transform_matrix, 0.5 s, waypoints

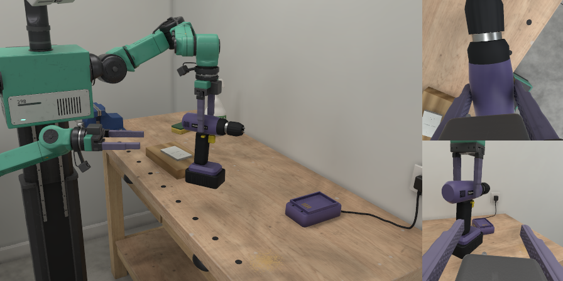R 360 183 262, 47 88 0, 88 -47 0, 80. L 381 387 282, 1 -1 -100, 59 -81 1, 54. Camera 1410 -193 683, -81 47 -36, 50 87 2
right matrix: -0.003 0.885 0.466 0.360 -0.001 -0.466 0.885 0.183 1.000 0.002 0.002 0.262; gripper: 0.080
left matrix: 0.809 0.587 0.005 0.381 0.587 -0.809 -0.006 0.387 0.001 0.008 -1.000 0.282; gripper: 0.054

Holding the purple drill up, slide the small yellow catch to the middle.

right matrix: -0.003 0.888 0.460 0.360 -0.002 -0.460 0.888 0.182 1.000 0.001 0.003 0.263
left matrix: 0.996 0.085 -0.005 0.335 0.085 -0.996 -0.001 0.483 -0.005 0.001 -1.000 0.262; gripper: 0.043
